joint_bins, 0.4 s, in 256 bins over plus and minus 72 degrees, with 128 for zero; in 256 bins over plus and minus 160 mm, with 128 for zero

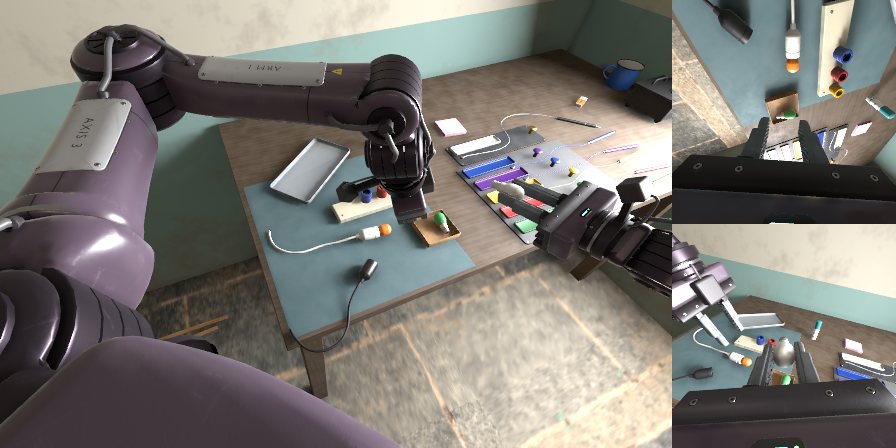R joints 37 36 -31 97 -47 6 -146, 594 -15 235, 39 89 -22, 91 -34 25, 25. L joints 98 43 -95 111 -74 -19 103, 539 134 169, 45 -6 -89, 72 61 32, 36. Torso joints 711. Camera 122 40 614, 54 33 -78, 52 -85 0

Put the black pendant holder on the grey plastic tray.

129 129 126 128 130 129 120 41 135 126 113 128 128 140 159 84 128
